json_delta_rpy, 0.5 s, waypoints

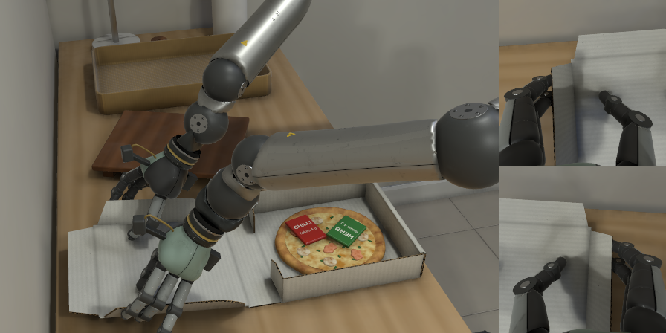R 816 -119 47, 64 1 -77, 11 -99 7, 52, tips 0 -35 144, 23 45 147, 0 35 146, -23 100 132. L 813 83 47, 63 -3 -78, -13 -99 -7, 53, tips 0 34 144, 23 -44 147, 0 -36 147, -23 -98 133. Base. Camera 818 842 791, -19 -81 -56, -97 23 -1

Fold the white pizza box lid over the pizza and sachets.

{"right": {"position": {"x": -5.3, "y": 7.1, "z": -25.5}, "rotation": {"roll": -10.5, "pitch": 0.8, "yaw": 11.7}, "grip": 0.44, "thumb": {"thumb_x": 0.0, "thumb_y": -2.5, "thumb_z": 0.5}, "index": {"index_x": 0.0, "index_y": -3.6, "index_z": -1.3}, "middle": {"middle_x": 0.0, "middle_y": 1.4, "middle_z": 0.0}, "ring": {"ring_x": 0.0, "ring_y": -2.8, "ring_z": 3.0}}, "left": {"position": {"x": -4.3, "y": -6.0, "z": -24.2}, "rotation": {"roll": 10.2, "pitch": 0.8, "yaw": -11.3}, "grip": 0.46, "thumb": {"thumb_x": 0.0, "thumb_y": 3.2, "thumb_z": 0.5}, "index": {"index_x": 0.0, "index_y": 4.0, "index_z": -0.8}, "middle": {"middle_x": 0.0, "middle_y": -1.8, "middle_z": 0.0}, "ring": {"ring_x": 0.0, "ring_y": 4.0, "ring_z": 3.1}}, "base": {"forward": -0.1, "left": 0.0, "turn_left": 0.0}}
